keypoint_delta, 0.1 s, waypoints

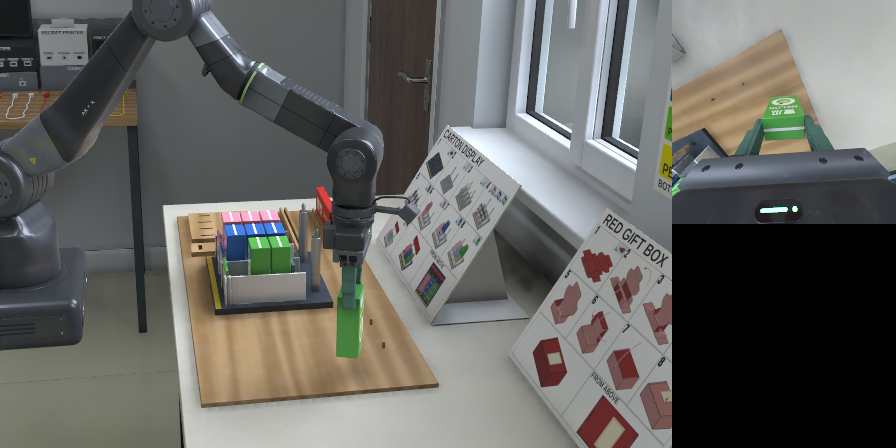R 39 623 1356, 0 100 0, -15 0 -99, 55. Base. Camera 1575, 1 35 94, 100 -2 0

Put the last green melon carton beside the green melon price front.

R471430529493500491507500509 B500500500
